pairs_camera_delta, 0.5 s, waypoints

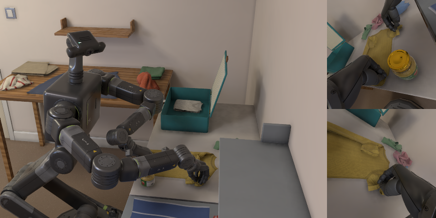R 135 306 1506, 4 88 48, 63 -39 67, 0, tips 13 52 119, 21 55 125, 3 57 126, -13 51 122, -28 53 109. L -81 274 1575, 5 89 46, -93 21 -31, 0, tips 14 -47 123, 22 -48 125, 5 -47 125, -12 -47 122, -28 -49 109. Base. Camera 951, 0 -90 -44

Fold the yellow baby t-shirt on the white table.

R: position x=+1 y=-14 z=-1 rotation rx=-1.0 ry=-1.7 rz=+0.4 thumb thumb_x=+7 thumb_y=+23 thumb_z=-14 index index_x=-1 index_y=-19 index_z=-9 middle middle_x=+2 middle_y=-13 middle_z=-6 ring ring_x=+0 ring_y=+0 ring_z=+0 little little_x=+0 little_y=-1 little_z=+0 | L: position x=-1 y=-6 z=-1 rotation rx=-0.6 ry=-0.7 rz=+1.4 grip=+1 thumb thumb_x=+6 thumb_y=-36 thumb_z=-22 index index_x=-4 index_y=+22 index_z=-11 middle middle_x=+0 middle_y=+11 middle_z=-6 ring ring_x=+0 ring_y=-1 ring_z=+0 little little_x=+0 little_y=+0 little_z=+0 | base forward=+0 left=+0 turn_left=+0.0
